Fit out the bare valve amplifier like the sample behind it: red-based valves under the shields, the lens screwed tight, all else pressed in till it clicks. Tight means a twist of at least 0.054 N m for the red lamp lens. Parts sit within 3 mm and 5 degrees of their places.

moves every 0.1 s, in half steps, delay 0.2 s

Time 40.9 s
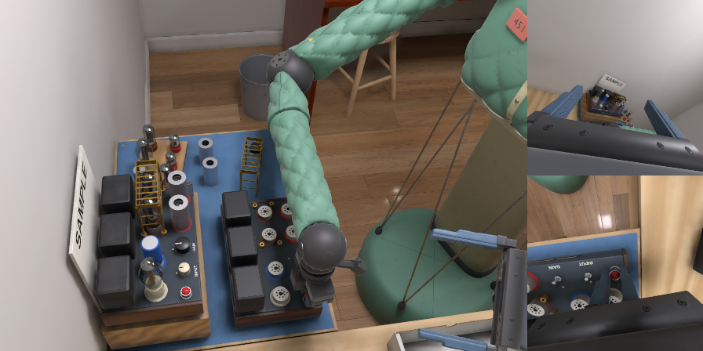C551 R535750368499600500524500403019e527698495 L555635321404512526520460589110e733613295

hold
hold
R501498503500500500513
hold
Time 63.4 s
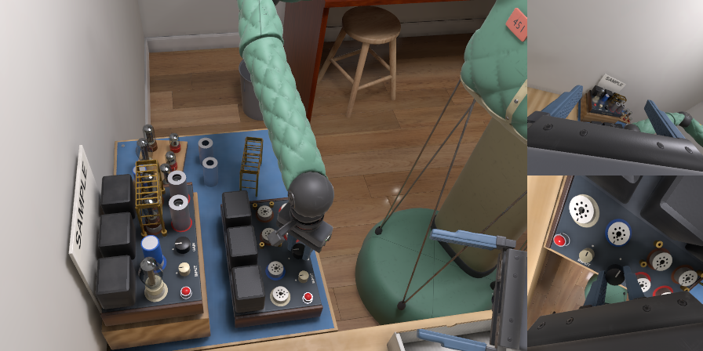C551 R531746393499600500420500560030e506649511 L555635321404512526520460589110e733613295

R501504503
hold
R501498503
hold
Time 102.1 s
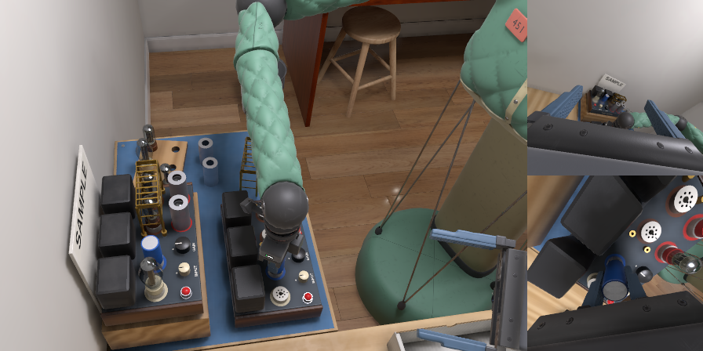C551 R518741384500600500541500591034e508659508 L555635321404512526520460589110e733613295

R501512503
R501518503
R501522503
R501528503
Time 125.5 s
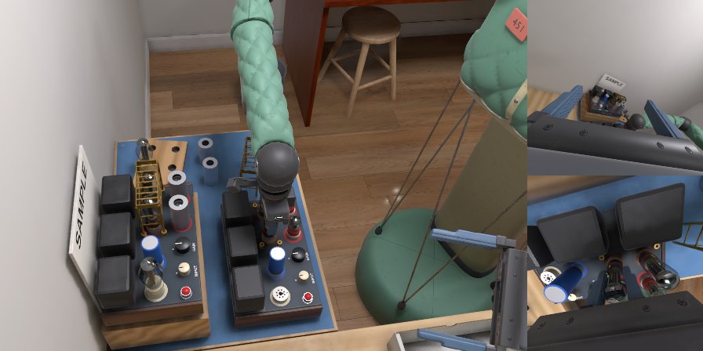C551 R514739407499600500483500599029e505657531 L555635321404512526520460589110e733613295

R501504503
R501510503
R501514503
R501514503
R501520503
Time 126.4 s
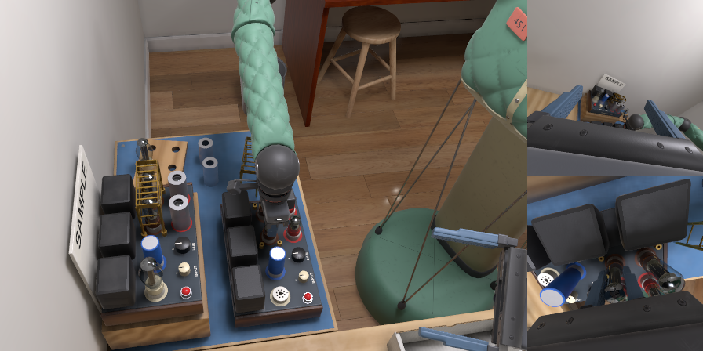C551 R514741407499600500483500599029e506658530 L555635321404511526520460589110e733613295

R499506504
R499500504
R499496504
R499494504
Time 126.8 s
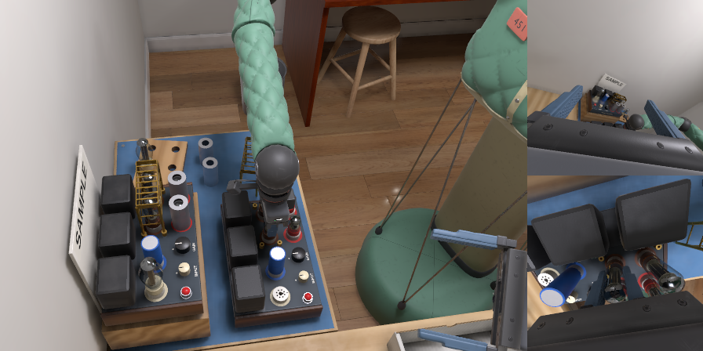C551 R514741407499600500483500599029e506658530 L555635321404512526520460589110e733613295

hold
hold
hold
R502496504
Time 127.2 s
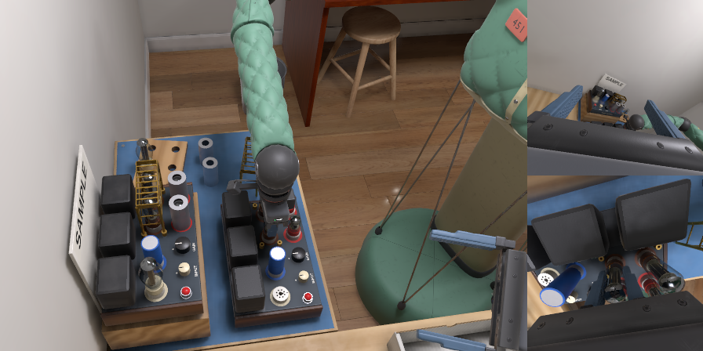C551 R514741407499600500483500599029e506658531 L555635321404512526520460589110e733613295

hold
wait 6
R501496503500500500514
hold
hold
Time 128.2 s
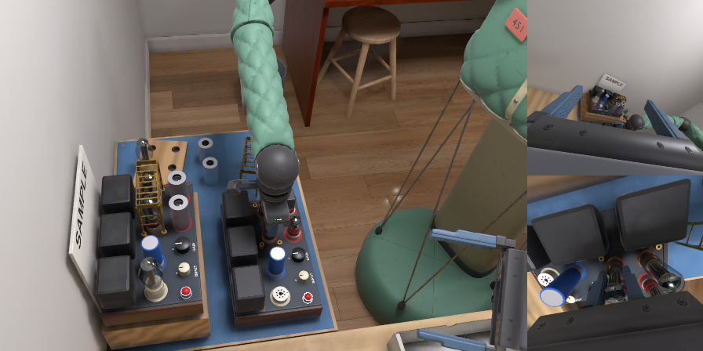C551 R514741407499600500483500599029e506658531 L555635321404512526520460589110e733613295

hold
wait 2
R501484503
R501464503
R499438504
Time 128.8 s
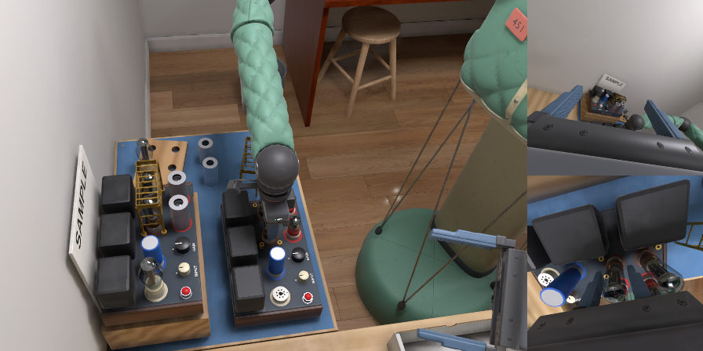C551 R514741407499600500483500599043e506658530 L555635321404512526520460589110e733613295

R498420506500502500500
R491418520496518502500
R481430538494540505511
R468454561485564511500
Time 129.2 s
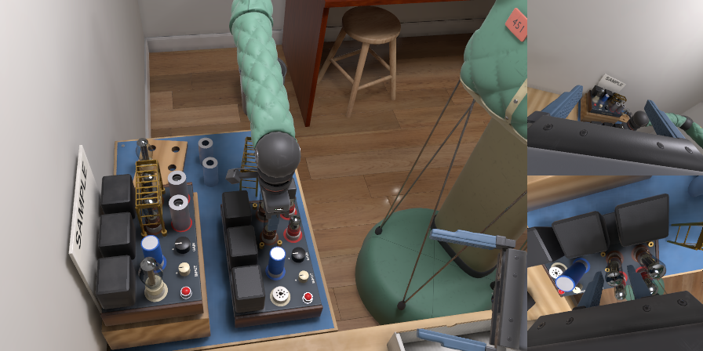C551 R514730407499600500484500599043e505653532 L555635321404512526520460589110e733613295

R458476576475578515500
R452494584469586517500
R450502584466588518500
R452508584465588512500
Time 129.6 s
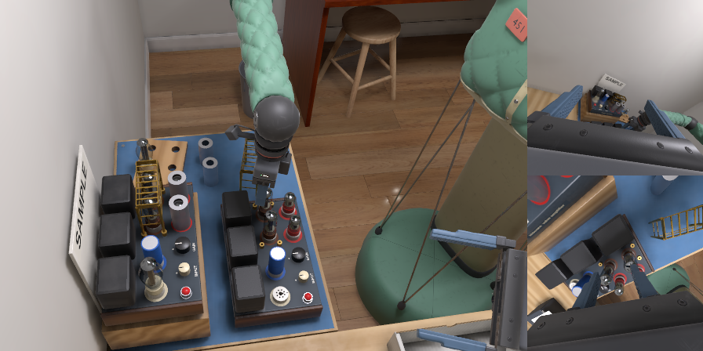C551 R508719418490599491524511596054e505650549 L555635321404512526520460589110e733613295

R453512587467588506500e531528594
R453512589471588497500
R455512590473588489500
R455514595474590482500
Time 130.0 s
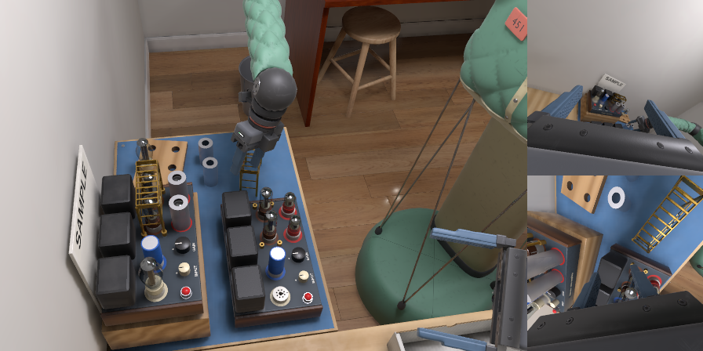C551 R497721436471594480574535557054e511655572 L555635321404512526520460589110e734614295

R457514594474588478500
R457514594470588477500e540514573
R456514589465586481500e542508573
R460518584465580484500
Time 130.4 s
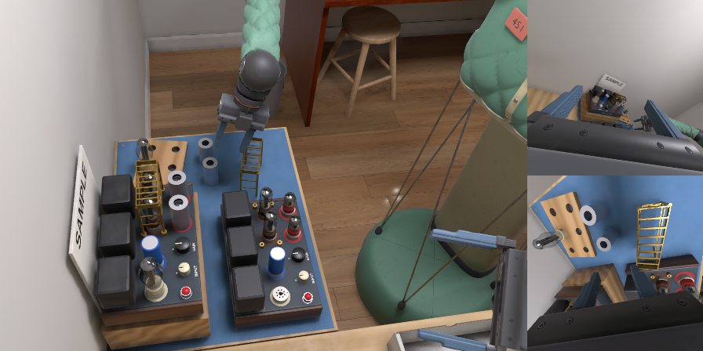C551 R488724455470594482595529493054e520660590 L555635321404512526520460589110e733614295

R463520576466574486500
R472524558472556491500
R479524541482538495500
R490518522491520499500
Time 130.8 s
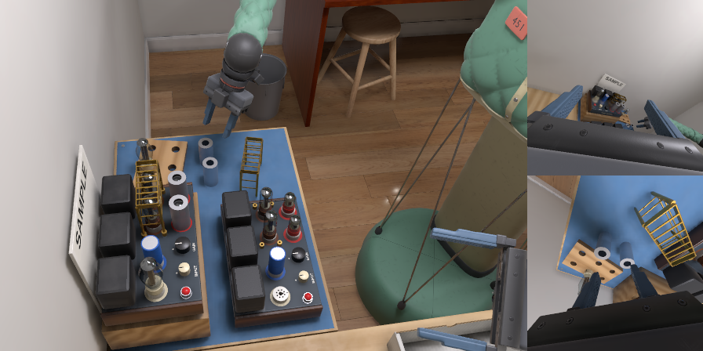C551 R479728472470592476576508436054e530661606 L555635321404512526520460589110e734614295

R496510509496508499500
hold
hold
hold
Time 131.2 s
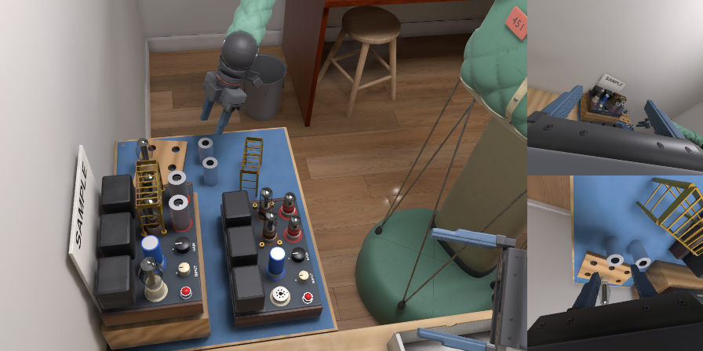C551 R476733478467591473563500422054e534662611 L555635321404512526520460589110e733614295

R502498501
hold
R503500499
hold
R502498501
hold
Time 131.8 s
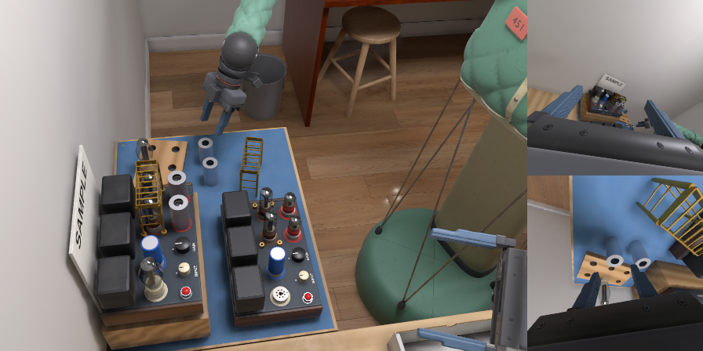C551 R476733478467591473563500422054e533663611 L555635321404512526520460589110e733614295

hold
R497510501
R495526497
R488548492
R482562488e485530465
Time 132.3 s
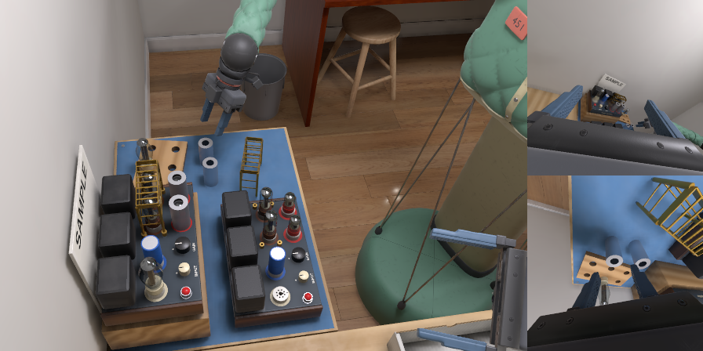C551 R476734477467591473563500422054e533663611 L555635321404512526520460589110e733614295

R480568486e484532463
R483564486e486532464
R487550491501502503500
R490536493
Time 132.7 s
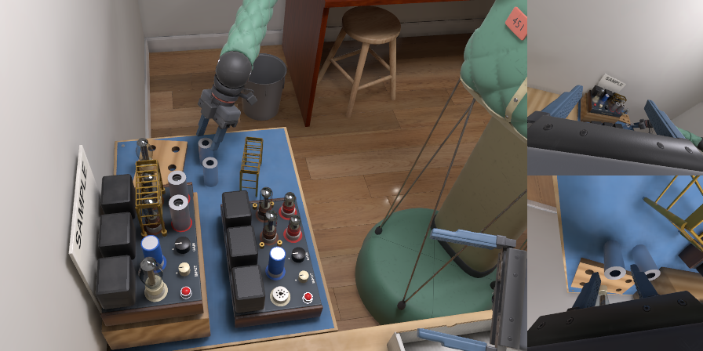C551 R472746475468591473563500422054e531668606 L555635321404512526520460589110e733614295

R494518498
R498508499
hold
hold
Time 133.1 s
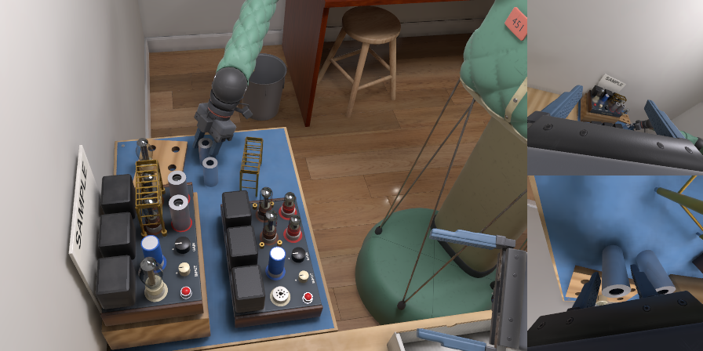C551 R469755473466591474562501422054e531672602 L555635321404512526520460589110e733614295

R501498503500500500473
hold
hold
hold
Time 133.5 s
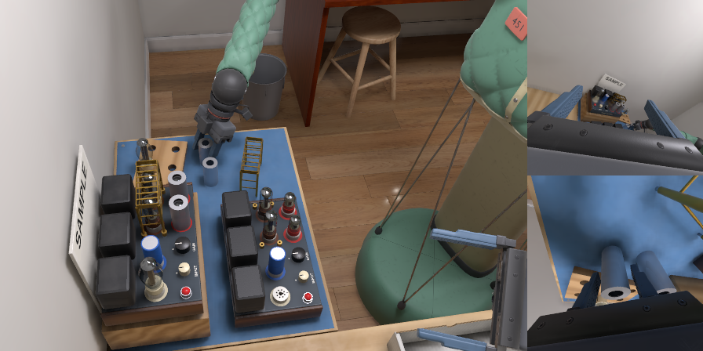C551 R469755473466591474562501422050e530673602 L555635321404512526520460589110e733614295

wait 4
R502498504
hold
hold
hold
R501482503
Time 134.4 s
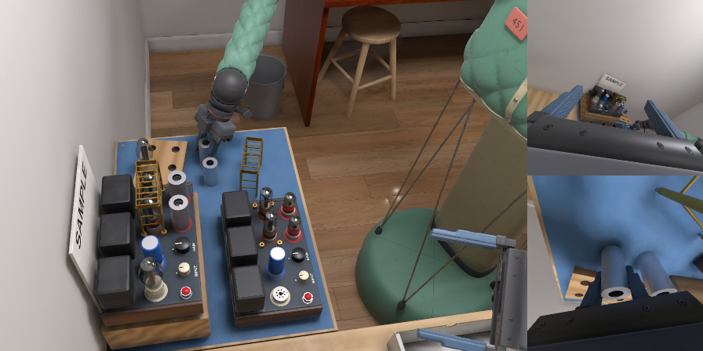C551 R470755473466591474562501422038e531673602 L555635321404512526520460589110e733614295

R502462501
R504430498
R510402492e488468499
R524384480e485466494
R543386466e479472481
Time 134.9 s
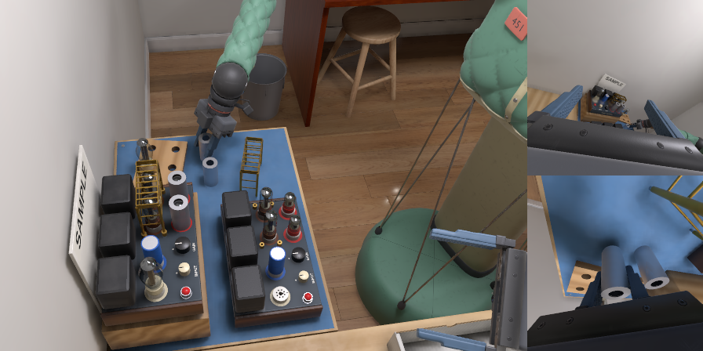C551 R470748473466591474562501422038e530670603 L555635321404512526520460589110e733614295

R563402446506500499500e469484460
R575420433507500500500
R587440422507500500500
R592456418506502499500
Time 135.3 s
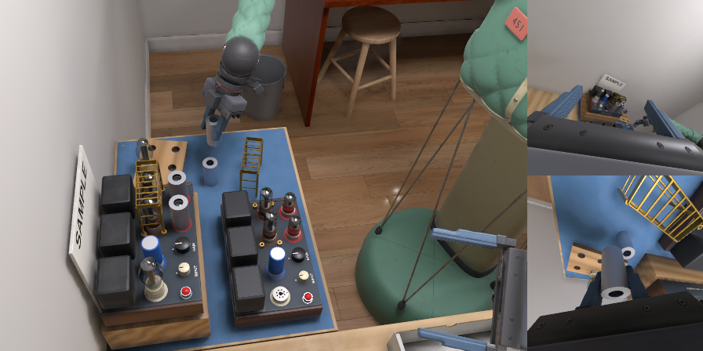C551 R478726465466591475562501422038e527663601 L555635321404512526520460589110e733614295

R595464415501500498500e462516411
R598466414495498497500e467516414
R596470416492498497500e472522413
R596478416493498500500e474528407
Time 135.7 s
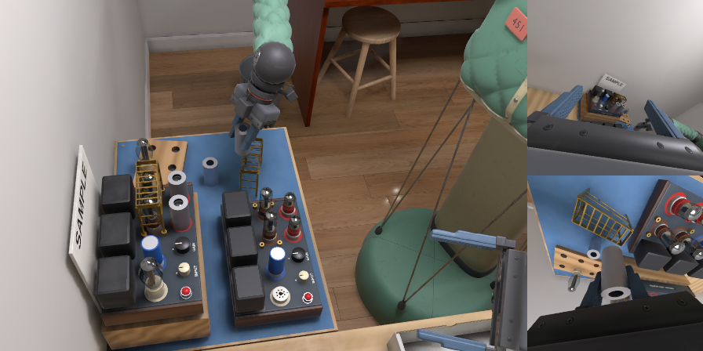C551 R497715447467592479562504422038e519666586 L555635321404512526520460589110e733614295

R587494422494500501500e479532403
R574514434497500501500e485534415
R548534458
R524542483
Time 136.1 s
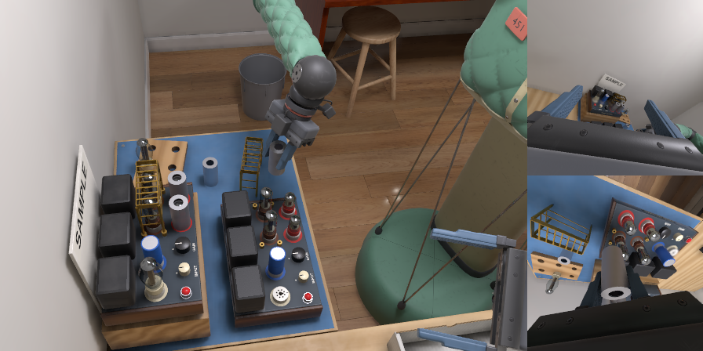C551 R517711429467591474562501422038e514670568 L555635321404512526520460589110e733614295

R509532497
R503514502
R501504503
hold
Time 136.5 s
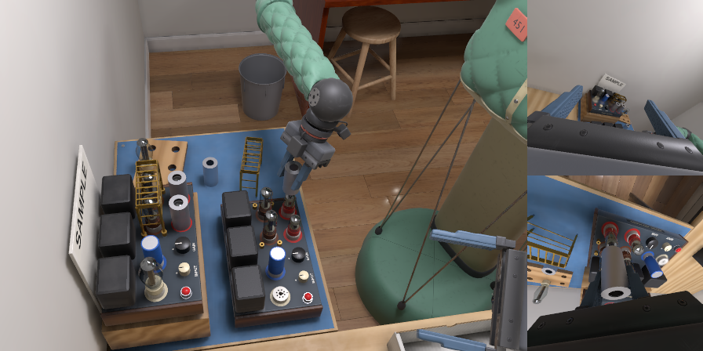C551 R523719423467591474563500422038e514676561 L555635321404512526520460589110e733613295

hold
hold
hold
hold
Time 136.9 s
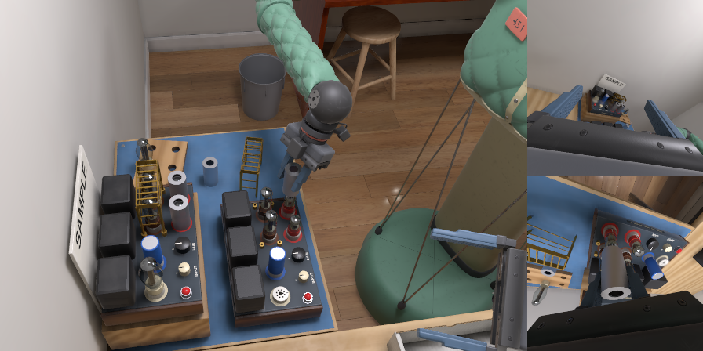C551 R523720423467591474563500422038e514677560 L555635321404512526520460589110e733614295

hold
hold
R502510504499500502500
R502526501
R502546501
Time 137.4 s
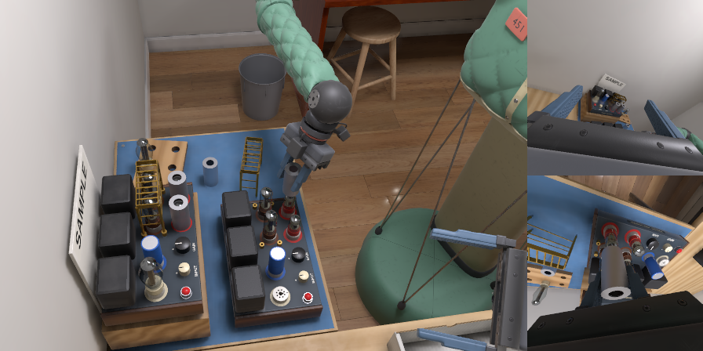C551 R523720423467591474563500422038e514677560 L555635321404512526520460589110e733614295

R501560503
R499562504e509526497
R501554503
R501536503
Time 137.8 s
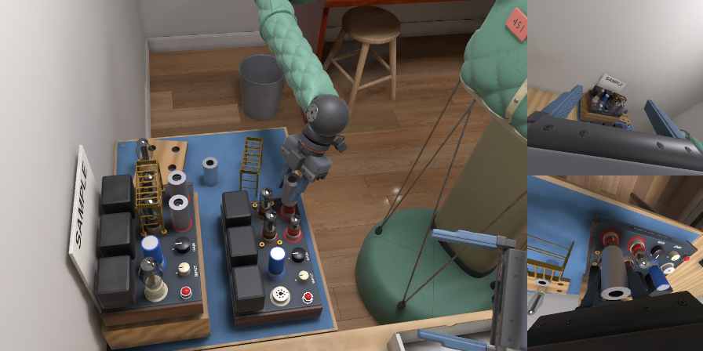C551 R523731423467591474563500422038e516681561 L555635321404512526520460589110e733614295

R501520503
R501508503
R503504502
R503502502
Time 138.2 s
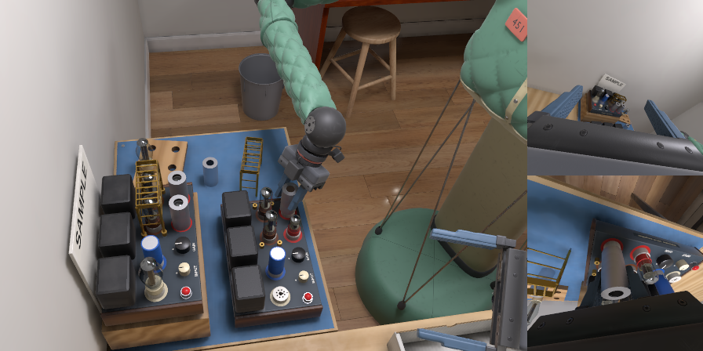C551 R523738423467590474563500422038e517685561 L555635321404512526520460589110e733614295

R502504504
R501504503
R501506503
hold
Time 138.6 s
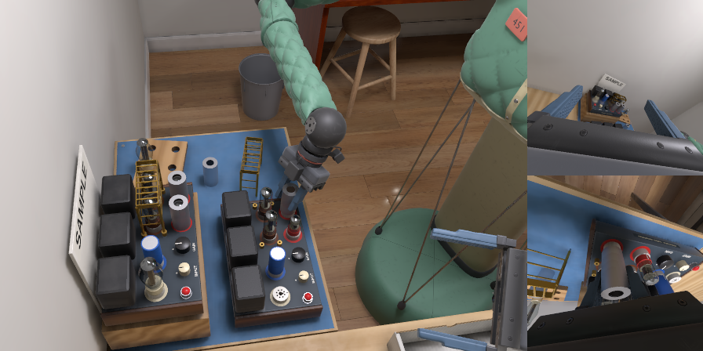C551 R523739423467590473563500422038e518685562 L555635321404512526520460589110e733614295

hold
R502502501
hold
R503500499
R503500499
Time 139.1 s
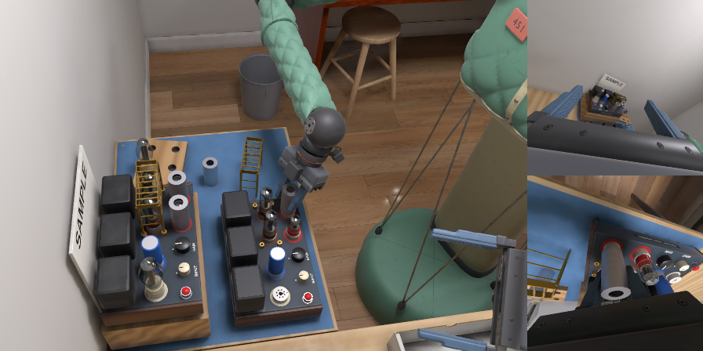C551 R523739423467591474563500422038e518685561 L555635321404512526520460589110e733614295

R504500501
R504498505
R504496508
hold
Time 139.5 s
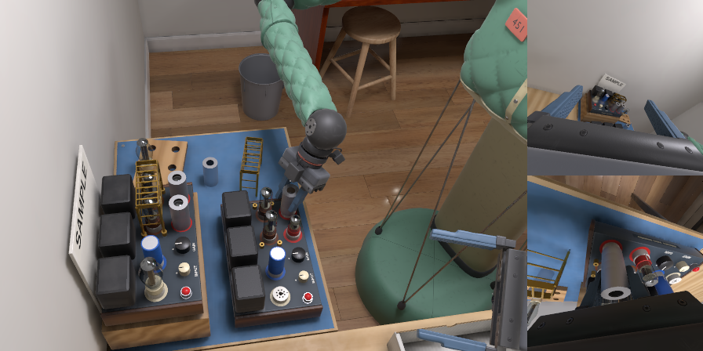C551 R523739423466590474563501422038e518685561 L555635321404512526520460589110e733614295

R501498506
hold
R501500503
R501502503
hold
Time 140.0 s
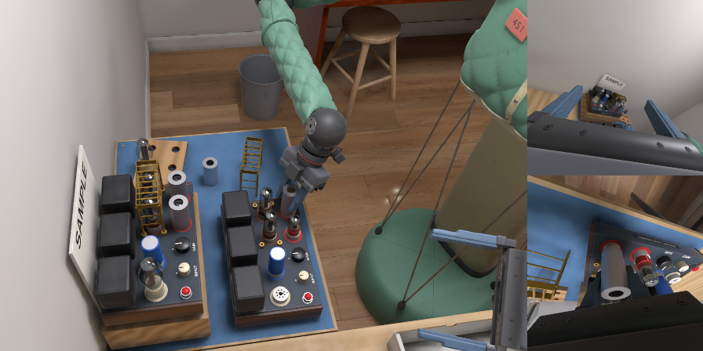C551 R523739423466590473563500422038e518685562 L555635321404512526520460589110e733614295

hold
hold
R501504503
R499510502
R500514500
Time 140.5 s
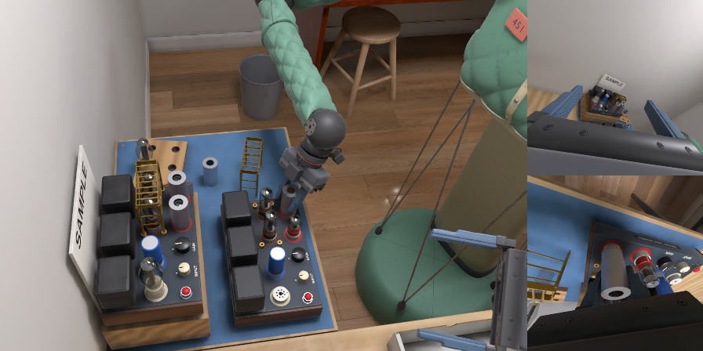C551 R523740423467590473563500422038e518686562 L555635321404512526520460589110e733614295

R500514500
R499514502
R499518502
R497526501
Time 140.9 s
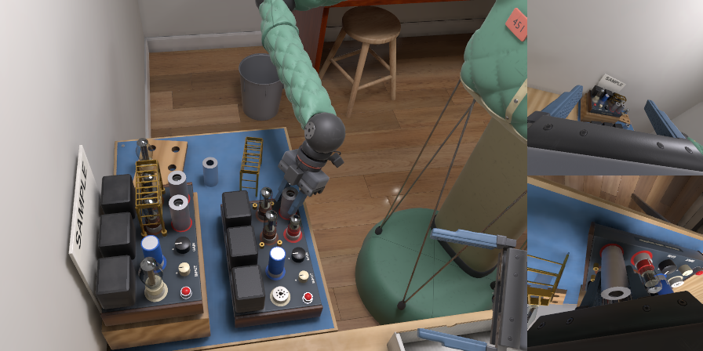C551 R523742423467591474563500422038e518687561 L555635321404512526520460589110e733614295

R497530501
R497530501
hold
R499518502
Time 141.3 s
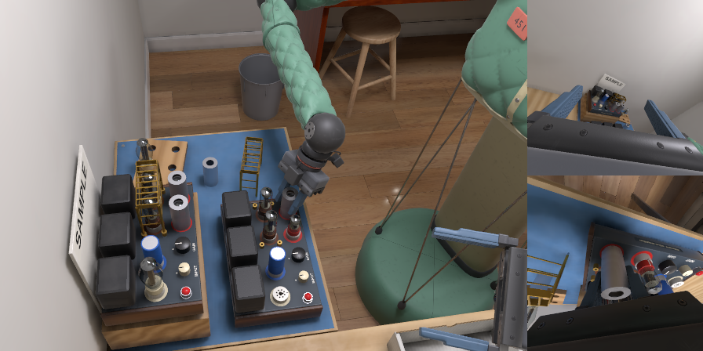C551 R523742423467590473563500422038e519687561 L556635321404511526520460589110e733614295

R501508503e499500494
R501502503e497496493
R502496504
R502494504
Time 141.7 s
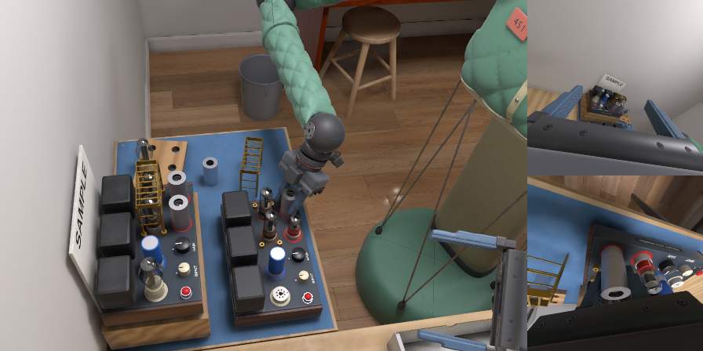C551 R523742423467590473563500422038e518687561 L555635321404512526520460589110e733614295

hold
hold
hold
R502496504
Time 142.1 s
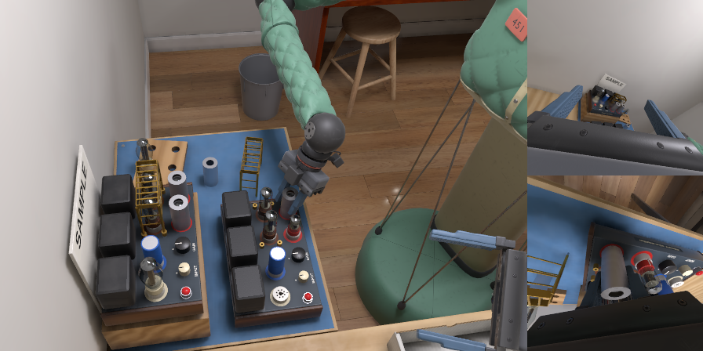C551 R523742423467590473563500422038e518686561 L555635321404512526520460589110e733614295

hold
hold
hold
R502496504500500500514
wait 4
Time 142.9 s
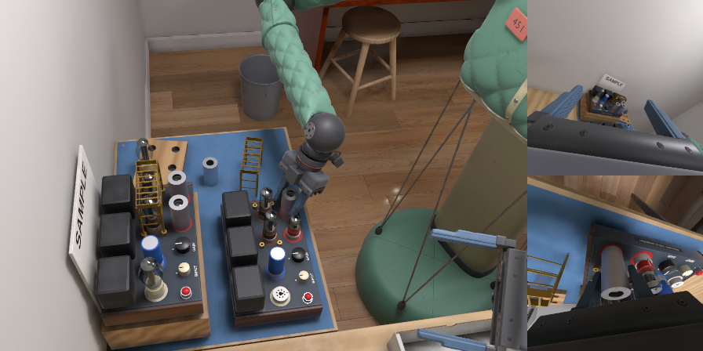C551 R524742423467590473563500422052e518686562 L555635321404512526520460589110e733614295

L503496502
hold
hold
hold
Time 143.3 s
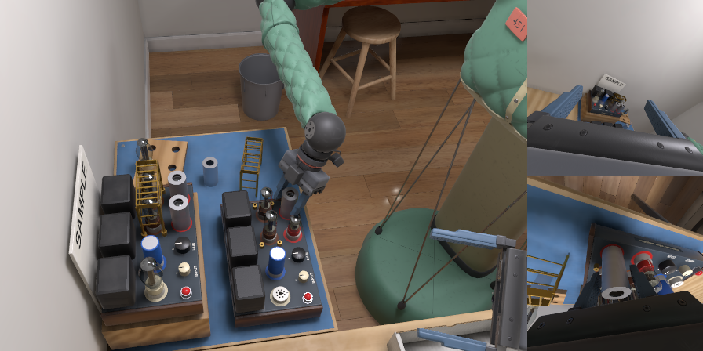C551 R524742423467590473563500422052e518686562 L555635321404512526520460589110e733614295

R501484503
R501466503
R498444503500502500500
R493428507499506497507
R469424517495522489500
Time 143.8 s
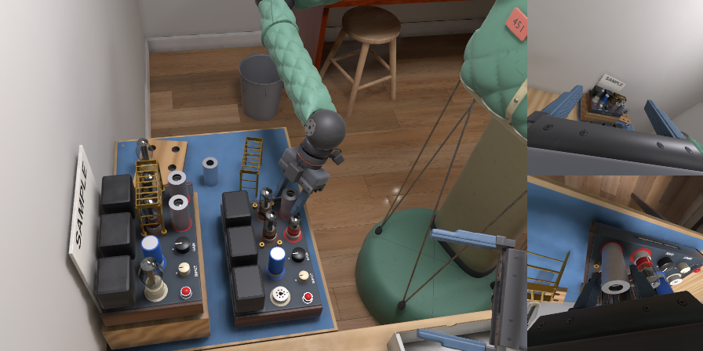C551 R523739423467590473563500422052e518685562 L555635321404512526520460589110e733614295

R441432530491540484500e494474520
R412452544486558478500e502482533
R393470553484570477500
R387482556481576482500
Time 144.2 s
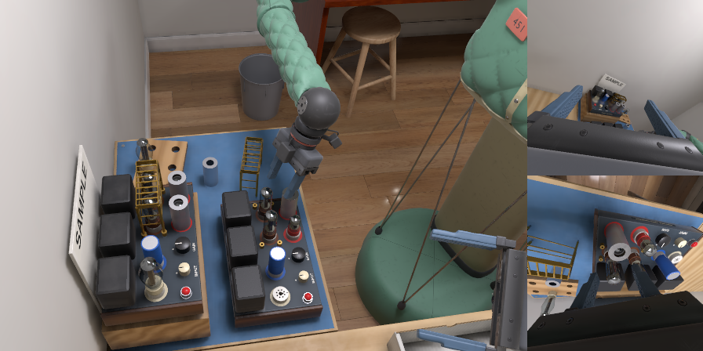C551 R517725426468592475550494413059e516680565 L555635321404512526520460589110e733614295

R382490555478580490500
R381492554476580493500
R382492555476578493500e513510521
R380492556475578490500e508508513
